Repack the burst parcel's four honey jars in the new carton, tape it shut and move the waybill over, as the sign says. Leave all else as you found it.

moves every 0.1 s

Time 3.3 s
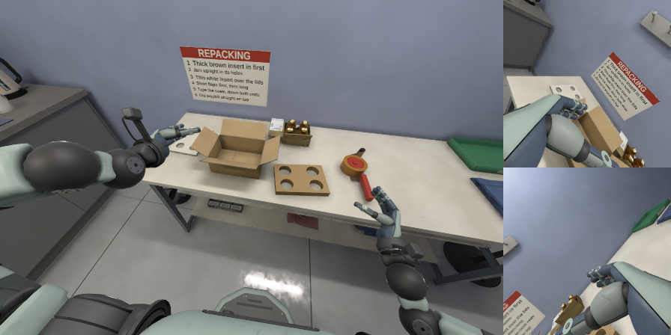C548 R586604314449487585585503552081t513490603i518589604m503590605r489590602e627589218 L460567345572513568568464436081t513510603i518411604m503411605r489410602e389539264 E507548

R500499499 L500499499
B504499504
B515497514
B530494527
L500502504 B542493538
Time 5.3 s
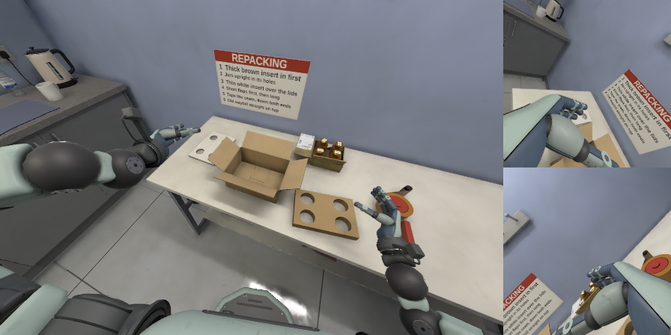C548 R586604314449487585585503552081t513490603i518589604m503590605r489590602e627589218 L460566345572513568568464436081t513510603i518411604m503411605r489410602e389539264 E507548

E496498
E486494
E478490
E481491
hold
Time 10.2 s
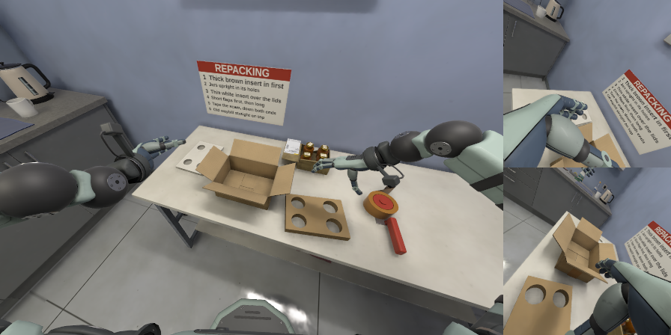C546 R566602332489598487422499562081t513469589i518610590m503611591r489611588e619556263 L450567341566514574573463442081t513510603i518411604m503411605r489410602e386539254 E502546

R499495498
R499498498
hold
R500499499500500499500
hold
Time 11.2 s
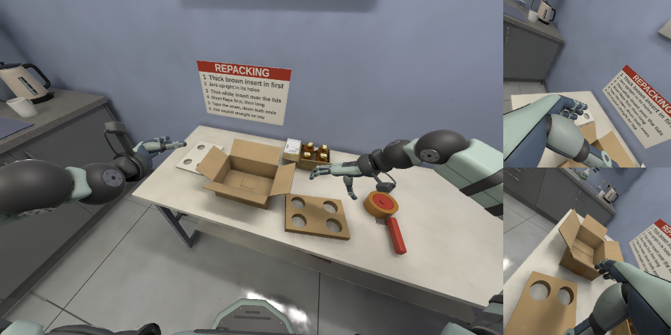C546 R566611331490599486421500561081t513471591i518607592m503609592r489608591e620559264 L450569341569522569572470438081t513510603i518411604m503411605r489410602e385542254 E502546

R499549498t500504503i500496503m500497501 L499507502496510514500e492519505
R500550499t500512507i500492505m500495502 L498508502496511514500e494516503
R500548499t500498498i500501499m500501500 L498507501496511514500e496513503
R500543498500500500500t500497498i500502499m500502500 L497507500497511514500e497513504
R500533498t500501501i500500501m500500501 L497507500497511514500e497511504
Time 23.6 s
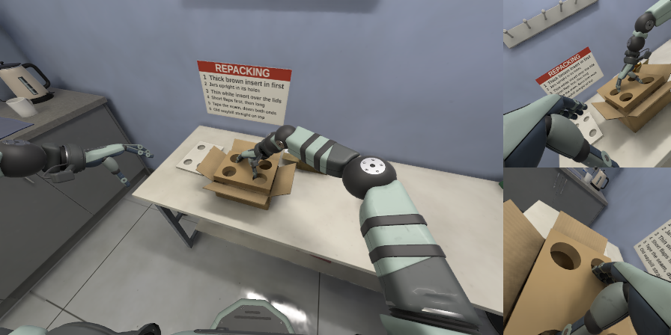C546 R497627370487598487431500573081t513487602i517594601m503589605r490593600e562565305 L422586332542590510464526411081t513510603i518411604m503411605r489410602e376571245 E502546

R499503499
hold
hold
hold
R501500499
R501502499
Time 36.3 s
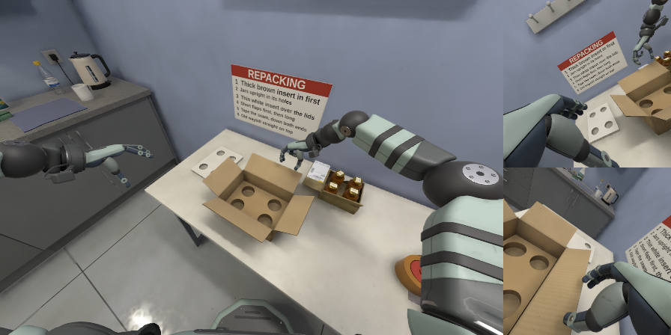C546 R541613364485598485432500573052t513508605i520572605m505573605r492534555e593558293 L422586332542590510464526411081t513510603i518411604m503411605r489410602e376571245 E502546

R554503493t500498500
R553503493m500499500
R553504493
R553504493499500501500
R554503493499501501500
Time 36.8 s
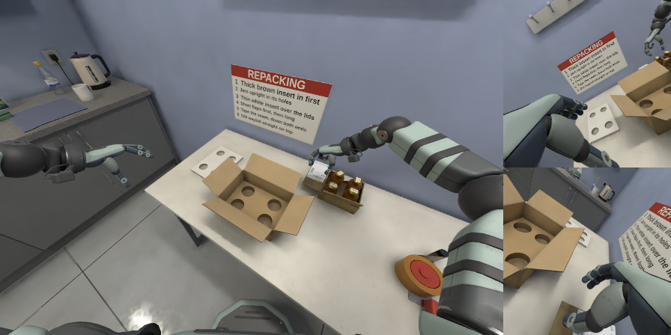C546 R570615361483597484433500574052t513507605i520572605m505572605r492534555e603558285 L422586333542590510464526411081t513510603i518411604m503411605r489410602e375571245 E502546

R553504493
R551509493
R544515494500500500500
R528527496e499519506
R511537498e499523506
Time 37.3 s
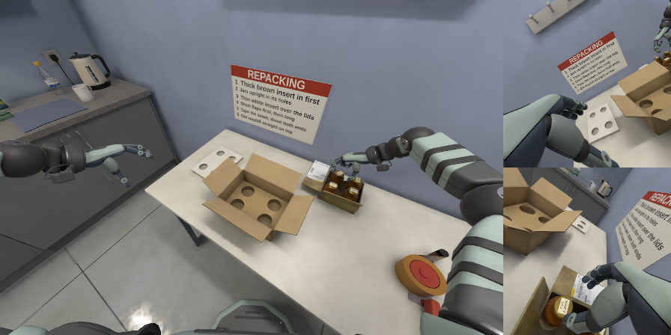C546 R591625359482597484433500575052t513507605i520572605m505572605r492534555e606562284 L422586333542590510464526411081t513510603i518411604m503411605r489410602e375571246 E502546

R501534498e499521504
R499523498500500500500e499514503
R499511498e498507502
Re499502502
R500499499
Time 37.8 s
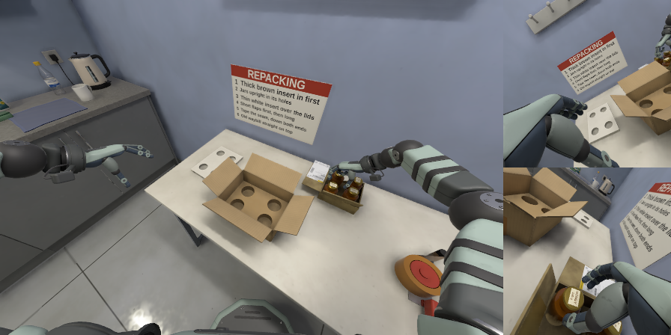C546 R591633359482597484433500575052t513507605i520572605m505572605r492534555e607568285 L422586332542590510464526411081t513510603i518411604m503411605r489410602e375571245 E502546

hold
hold
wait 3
R499500498
hold
hold
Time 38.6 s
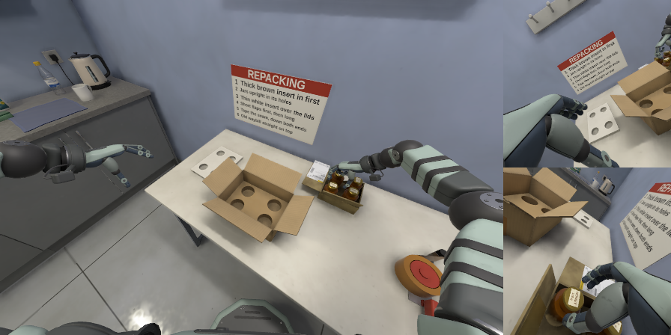C546 R590634359482597484433500575052t513507605i520572605m505572605r492534555e607568284 L422586333542590510464526411081t513510603i518411604m503411605r489410602e375571245 E502546

R500499499
hold
R498503499
R494509499
R493514499
R496515499
R498512499
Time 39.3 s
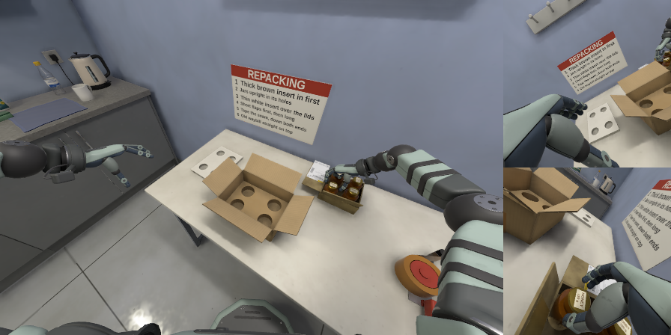C546 R588638359482597484433500575052t513507605i520572605m505572605r492534555e606571285 L422586333542590510464526411081t513510603i518411604m503411605r489410602e375571245 E502546

hold
hold
hold
Rt500503500i500497500m500497500
Rt500505500i500495500m500495500
Ri500495500m500495500
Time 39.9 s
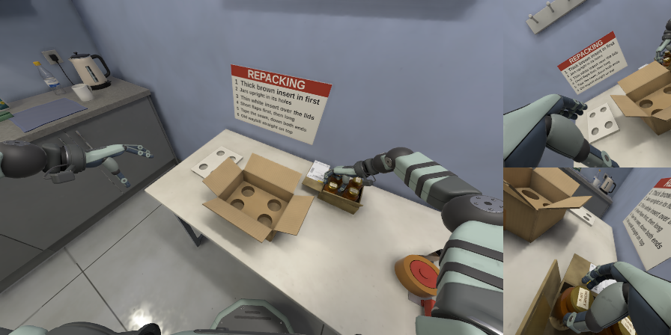C546 R588640359482597484433500575048t513509605i520569605m505569605r492534555e606571285 L422586332542590510464526411081t513510603i518411604m503411605r489410602e375571245 E502546

Rt500504500i500495500m500495500
Rt500504500i500495500m500495500
Rt500504500i500495500m500495500
Rt500504500i500495500m500495500
Rt500504500i500495500m501500500
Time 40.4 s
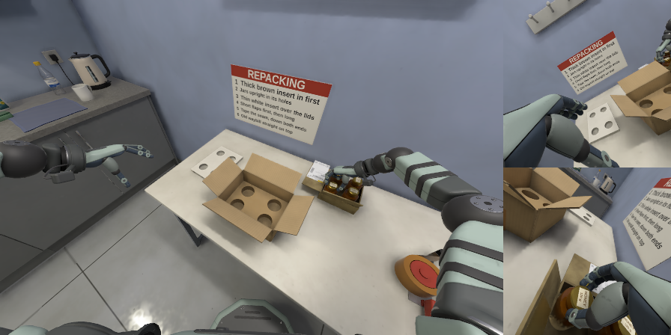C546 R588640359482597484433500575036t513514605i520561605m505563606r492534555e606571285 L422586332542590510464526411081t513510603i518411604m503411605r489410602e375571245 E502546

Rt500499500i500495500
Rt500506499i500497499m500496499
Rt501517496i499493498m499491497r500500498
Rt501522495i499491498m499489497
Rr500500497
Rt501521495i499490498m500489497
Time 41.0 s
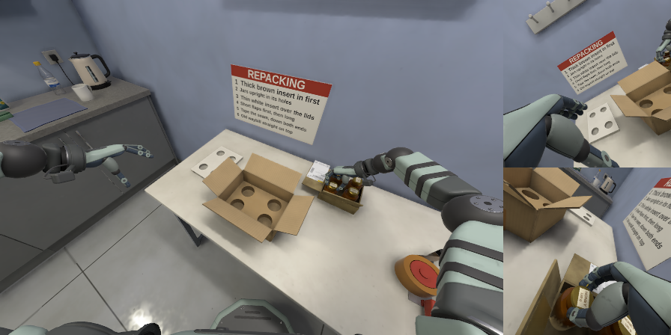C546 R588640359482597484433500575033t513516604i520560605m505562605r492534554e606571285 L422586332542590510464526411081t513510603i518411604m503411605r489410602e375571245 E502546

Rr500500498
Rt502522495r500500498
Rt502523494i498489497m500489497r500500498
R501496499m500488497r500500498
R500489499t502524493r500500498
R500481499m499487496r500501498
R500476498t502526493i498488497r500501498
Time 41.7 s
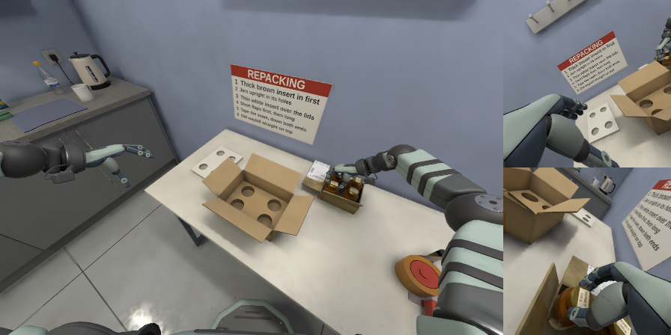C546 R588636359482597484433500575032t513516604i520559605m505562606r492534549e606569284 L422586332542590509464526411081t513510603i518411604m503411605r489410602e375571245 E502546

R500467498t502527492i498487496m499486495
R500456499t502528491i498486496m500485495r500501499
R499448499r500501499
R497445499
R489447496500497500500
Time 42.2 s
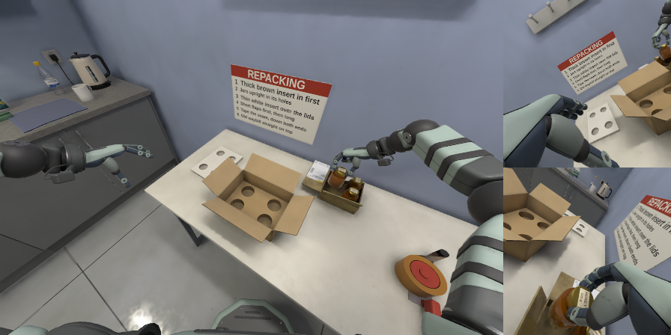C546 R588614359482597484433500575032t513516604i519559605m505562605r492536547e605557283 L422586332542590510464526411081t513510603i518411604m503411605r489410602e375571245 E502546

R478452493500492500500
R466464490499488500500e483481507
R456479488499484500500
R449492486500482500500
R448499486500481500500
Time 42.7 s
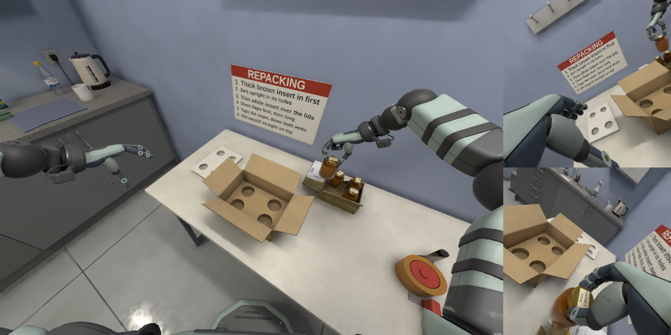C546 R569599354487597480418500557032t513516604i519559605m505562605r492536547e599547284 L422586332542590510464526411081t513510603i518411604m503411605r489410602e375571245 E502546

R448502485500481501500
R448503485500481501500
R448503485500482500500
R448503485500482500500
R448505485500482501500
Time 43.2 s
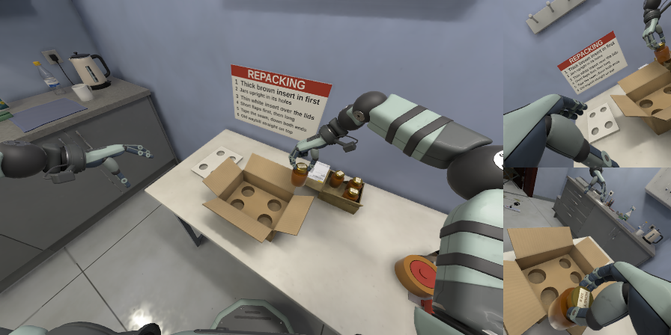C546 R544600348494597477404501529032t513516604i519559605m505562605r492536547e590546290 L422586332542590510464526411081t513510603i518411604m503411605r489410602e375571245 E502546

R450508486500482501500e470506518
R462520489500486500500
R481538494500493500500
R496548497
R502548498500500501500
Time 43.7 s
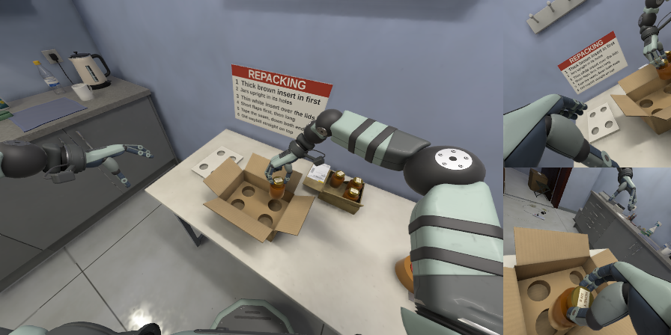C546 R526613343499597475400501506032t513516604i519559605m505562605r492536547e583554297 L422586332542590510464526411081t513510603i518411604m503411605r489410602e376571245 E502546

R502539498
R501529498
R500516499
R500506499
hold
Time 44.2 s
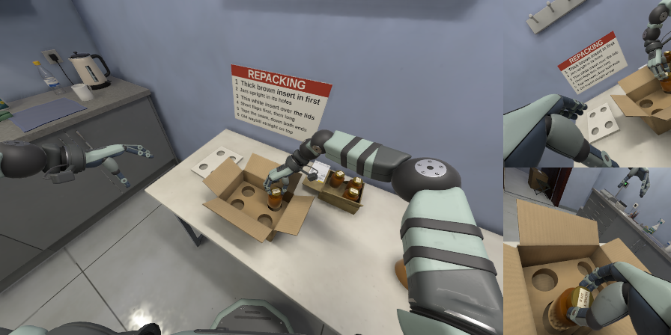C546 R525629343498597475400500506032t513516604i519559605m505562605r492536547e583561299 L422586332542590510464526411081t513510603i518411604m503411605r489410602e376571245 E502546

hold
Rt501528491r500501500
hold
R501498499
R502498499
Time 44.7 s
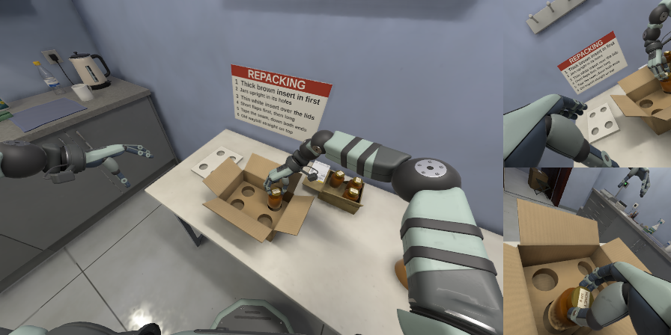C546 R525629343498597475400500506032t512516604i519559605m505562605r492537547e583561299 L422586332542590510464526411081t513510603i518411604m503411605r489410602e376571245 E502546

hold
hold
hold
R501499498501500500500
R501500497
R502501497502500500500
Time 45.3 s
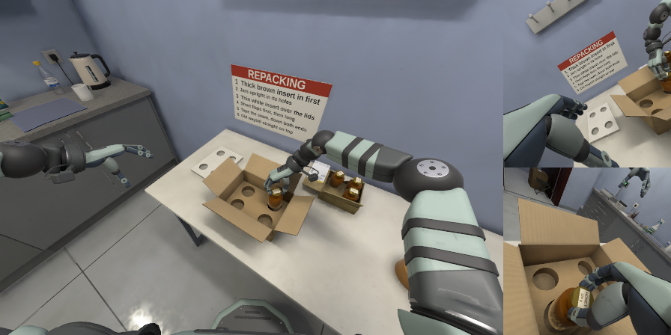C546 R525629343498597476400500506032t512516604i519559605m505562606r492537547e584561298 L422586332542590510464526411081t513510603i518411604m503411605r489410602e376571245 E502546

R502502497502500501500
R501502496502500501500
R502502497502500500500
R501502497502500500500
R501503497
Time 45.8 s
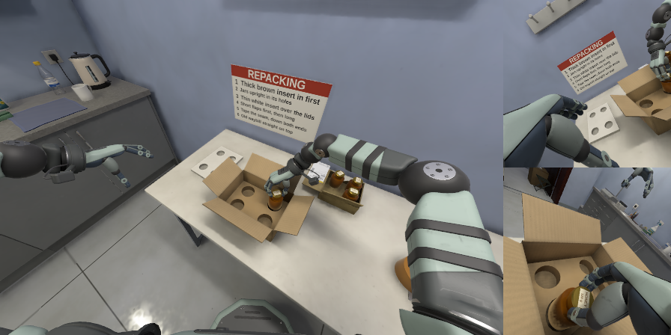C546 R526631342498598480400499506032t512516604i519559605m505562606r492537547e586562297 L422586332542590510464526411081t513510603i518411604m503411605r489410602e376571245 E502546

R501503498
R502504499
R501505499
R501505498
R501504498
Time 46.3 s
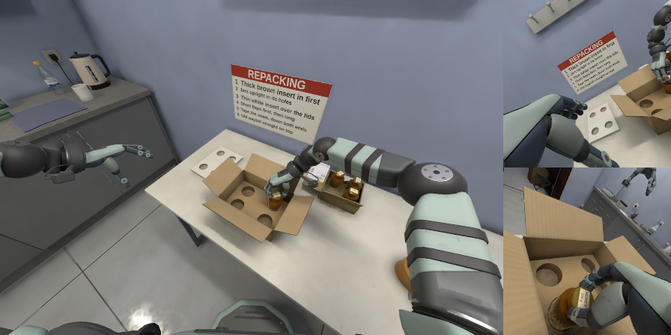C546 R526634341498598480400499506032t512516604i519559605m505562606r492537547e587563298 L422586332542590510464526411081t513510603i518411604m503411605r489410602e376571245 E502546

R501504499
R501504499
R501504499
R501504499
R501504499
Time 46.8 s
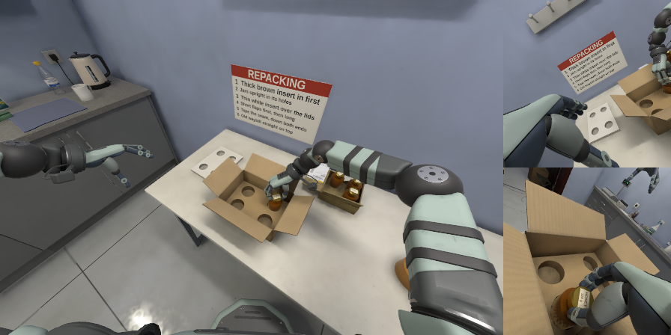C546 R526637342498598480400499506032t512516604i519559605m505562606r492537547e586565298 L422586332542590510464526411081t513510603i518411604m503411605r489410602e376571245 E502546

R500505499
R500505499
R501504498
R501504498
R501503499
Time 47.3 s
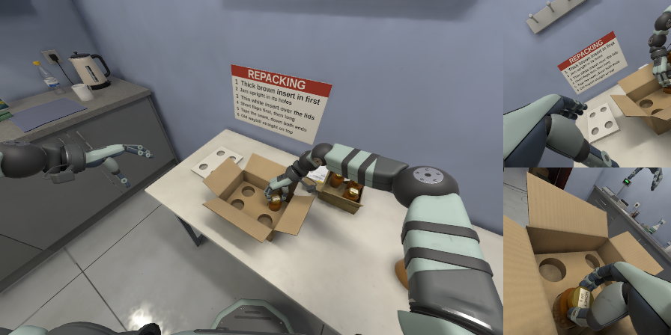C546 R526639342498598480400499506032t512516604i519559605m505562605r492537547e586566298 L422586332542590510464526411081t513510603i518411604m503411605r489410602e376571245 E502546

R501498499
hold
R501499499
hold
hold
hold
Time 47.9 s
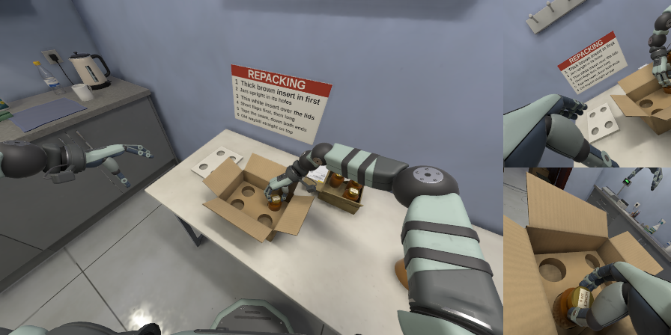C546 R526639342498598480400499506032t512516604i519559605m505562606r492537547e586566298 L422586332542590510464526411081t513510603i518411604m503411605r489410602e376571245 E502546

R501500499t502521495i499490498m500488496
Rt501507499i500496499m500496499
Rt500499500i500501500m500501500
hold
Rm500501500
Rt500499500i500501500m500501500
Rt500498500i500503500m500503500
Rt500494500i500507500m500506500r500499502
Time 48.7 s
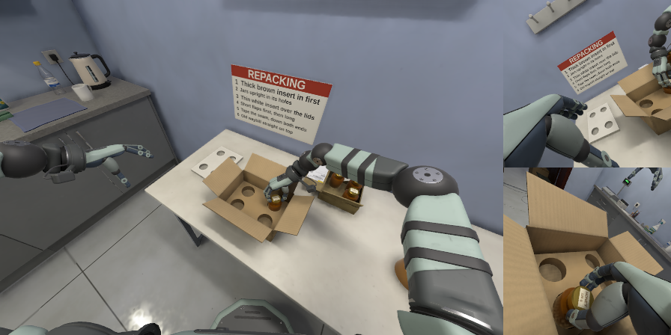C546 R526639342498598480400499506039t512513605i520563605m505566606r492537547e586566298 L422586332542590510464526411081t513510603i518411604m503411605r489410602e376571245 E502546

Rt500495500i500507500r500498505
Rt501497500m500502500r500498505
Rt501500500i500502500r500498505
Rr500499504
hold
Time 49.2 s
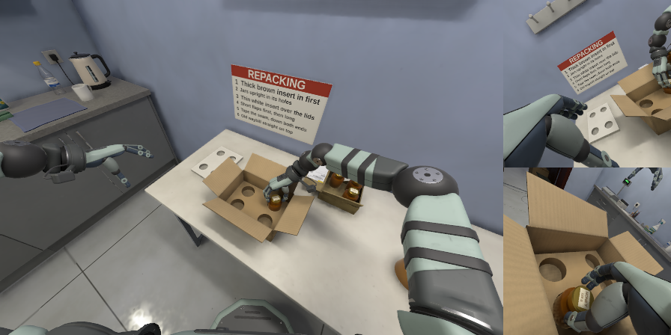C546 R526639342498598480400499506047t513509605i520569605m505569606r492534554e586566298 L422586332542590510464526411081t513510603i518411604m503411605r489410602e376571245 E502546

hold
R501488498501499501500t500497500i500503500m500503500r500500501
R501475498
R501462499
R503454499500501500500t500499500
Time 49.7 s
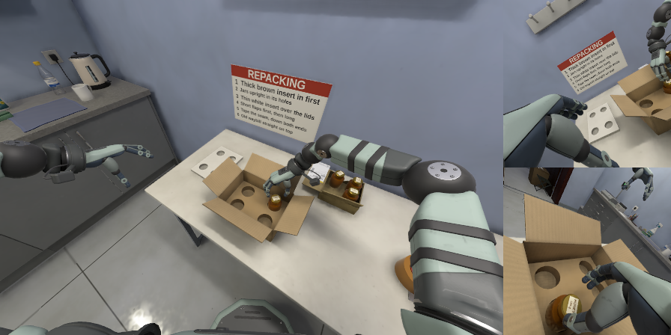C546 R526628342497598481400498505052t513507605i520571605m505571606r492534555e587561297 L422586332542590510464526411081t513510603i518411604m503411605r489410602e376571245 E502546

R513453501500505500500
R526461502500509500500
R541480503499514500500
R551498505499517500500e530506482
R555507505499518501500
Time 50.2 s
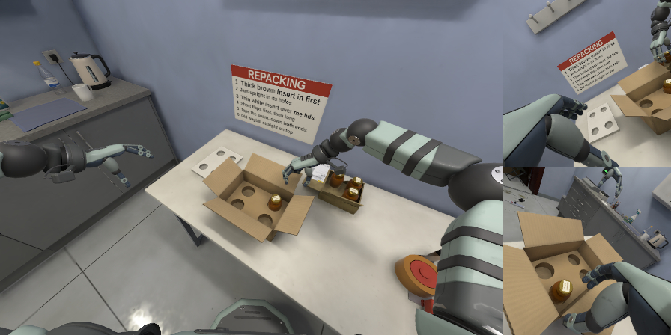C546 R542615344494598481403498525052t513507605i520572605m505572606r492534555e598554289 L422586333542590510464526411081t513510603i518411604m503411605r489410602e376571246 E502546

R555509505499519501500
R554508505499519500500
R553508505499519500500
R553508505499519500500
R554508505499519500500
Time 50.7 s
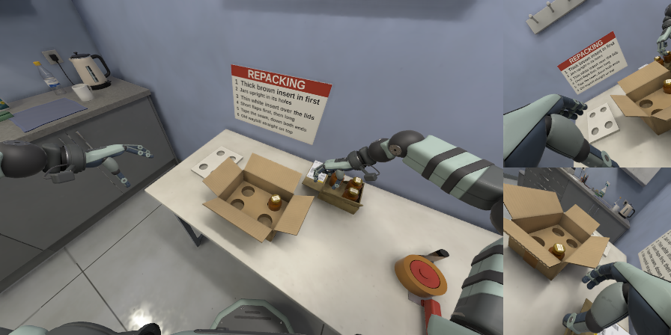C546 R570620347486597482418498557052t513507605i520572605m505572606r492534555e611559278 L422586333542590510464526411081t513510603i518411604m503411605r489410602e375571246 E502546

R554508505500519500500
R554508505500519500500e510510489
R554508505499519500500e509512492
R552509505499519500500
R548512504499517499500
